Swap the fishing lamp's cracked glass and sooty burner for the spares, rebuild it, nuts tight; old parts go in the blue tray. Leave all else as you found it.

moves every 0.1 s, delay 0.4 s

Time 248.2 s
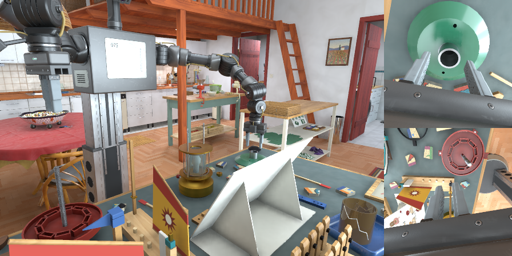C514 R418527388501600500418500557016e358449402 L584605553500600500583500444060e549496586

hold
hold
R500502497
hold
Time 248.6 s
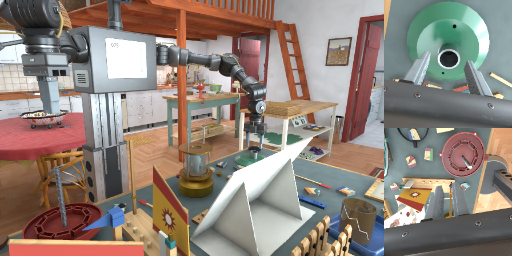C514 R418528387500600500418500557016e357449401 L584605553500600500583500444060e549496586

hold
hold
L498510495500499500500
L498520492
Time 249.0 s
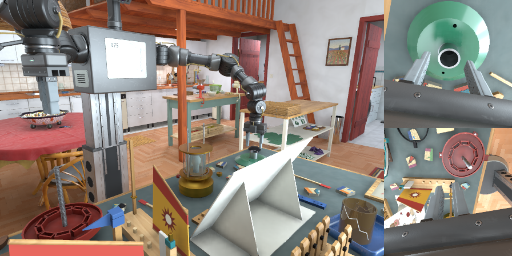C514 R418528387500600500418500557016e357449401 L584605553500600500583500444060e549496586

L498529493500499500500
L499530496
L499523499
L498514500
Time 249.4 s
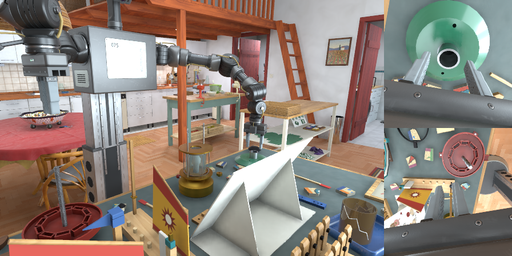C514 R418528387500600500418500557016e357449401 L584607552500600500583500445060e549497586

hold
hold
L498500499
L498500499500499500460
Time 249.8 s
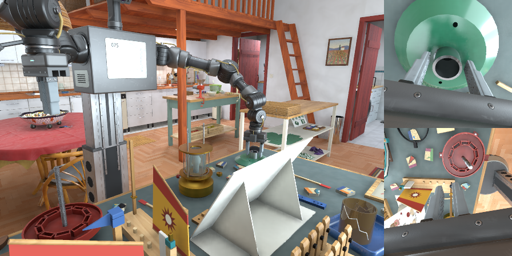C514 R418528387500600500418500557016e357449401 L584617551500600500584500445060e547505581

L498501499500499500460
L498501500500500500460
L498500500500500500460
L498500500500500500490
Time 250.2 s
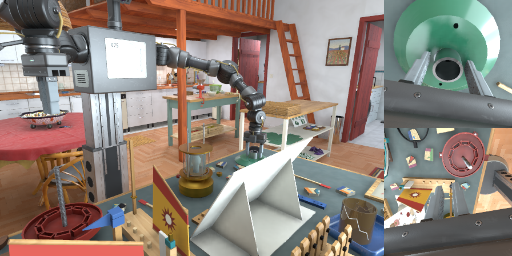C514 R418528387500600500418500557016e357449401 L584618551500600500584500445060e547506580

L499500499500500500490
L499500499500500500490
hold
hold
hold
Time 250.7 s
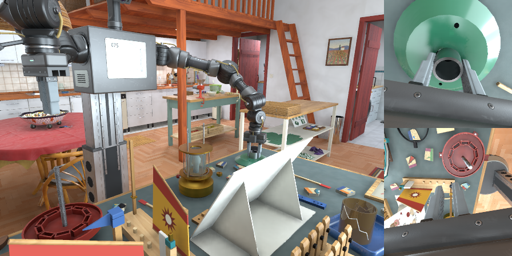C514 R418528387500600500418500557016e357449401 L584618551500600500584500446043e547506581

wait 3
L498500500
hold
hold
L498492500
L498481500
L499464499
L498450498
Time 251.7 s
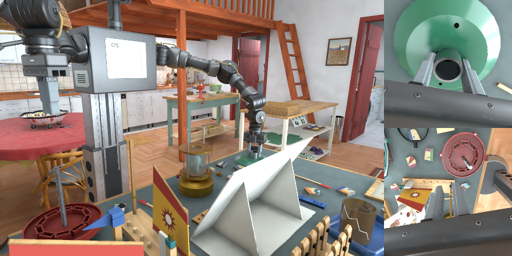C514 R418528387500600500418500557016e357449401 L584618551500600500584500446043e547506581

L498440499
L497438499e504462521
L498437499e501461519
L497438498
